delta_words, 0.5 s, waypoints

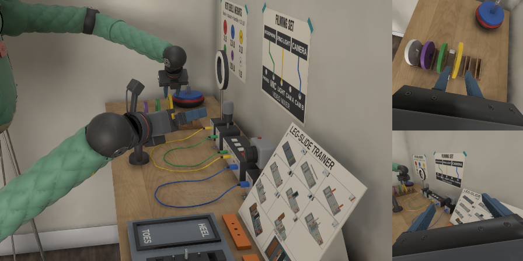R -37 365 1112, 64 7 76, 74 -31 -59, 110. L -104 576 2048, -10 82 56, 98 -1 19, 36. Base. Camera 738, 0 34 94, 100 1 0

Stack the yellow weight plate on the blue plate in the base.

R right 0 tipaway 0 L left 7 down 50 away 32 tipleft 1
